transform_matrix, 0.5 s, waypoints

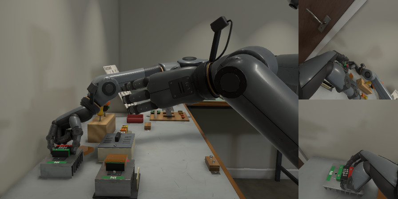R 736 77 904, -6 53 -85, 100 -4 -9, 25, tips 17 15 123, 26 69 125, 6 45 63, -14 43 57. L 472 192 1102, 37 -91 -16, -88 -40 26, 96, tips 17 13 122, 29 -106 123, 6 -107 125, -18 -107 121. Base. Camera 413 770 1160, 11 -98 -15, -99 -11 1
right matrix: 0.079 0.995 -0.057 0.736 0.849 -0.037 0.526 0.077 0.522 -0.090 -0.848 0.904; gripper: 0.025; thumb: 0.017 0.015 0.123; index: 0.026 0.069 0.125; middle: 0.006 0.045 0.063; ring: -0.014 0.043 0.057
left matrix: 0.302 -0.878 0.373 0.472 -0.039 -0.402 -0.915 0.192 0.953 0.261 -0.155 1.102; gripper: 0.096; thumb: 0.017 0.013 0.122; index: 0.029 -0.106 0.123; middle: 0.006 -0.107 0.125; ring: -0.018 -0.107 0.121
base: 0.000 0.000 0.000

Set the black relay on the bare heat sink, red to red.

right matrix: 0.079 0.995 -0.057 0.736 0.849 -0.037 0.527 0.077 0.522 -0.089 -0.848 0.904; gripper: 0.010; thumb: 0.019 0.033 0.121; index: 0.025 0.053 0.120; middle: 0.006 0.045 0.064; ring: -0.013 0.043 0.056
left matrix: 0.301 -0.878 0.373 0.472 -0.039 -0.402 -0.915 0.192 0.953 0.261 -0.155 1.102; gripper: 0.075; index: 0.029 -0.105 0.123; middle: 0.006 -0.048 0.091; ring: -0.013 -0.043 0.093
